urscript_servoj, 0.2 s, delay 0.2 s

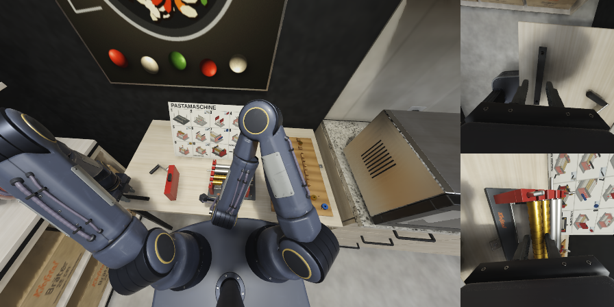R joints -32 65 27 137 -112 85 75, 332 -15 941, 76 -10 -64, 64 -9 77, 31. L joints 19 30 -30 112 1 27 36, 323 452 895, 0 0 -100, 99 -16 0, 36. Torso joints 593. Base. Head -3 55. Camera 45 -2 1596, 57 -4 -82, -6 -100 0
servoj([-0.5559, 1.1428, 0.4702, 2.3915, -1.9609, 1.4890, 1.3095]) # right
rq_move(183) # right
servoj([0.3273, 0.5306, -0.5296, 1.9611, 0.0164, 0.4665, 0.6359]) # left
rq_move(171) # left
set_torso([0.593])
set_base([0.000, 0.000, 0.0000])
set_head([-0.0597, 0.9586])

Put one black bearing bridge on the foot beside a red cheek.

servoj([-0.5804, 1.1263, 0.5038, 2.4098, -1.9097, 1.5017, 1.3180]) # right
rq_move(164) # right
servoj([0.3277, 0.5296, -0.5296, 1.9618, 0.0163, 0.4663, 0.6354]) # left
set_base([0.000, 0.000, -0.0004])
set_head([-0.0580, 0.9581])
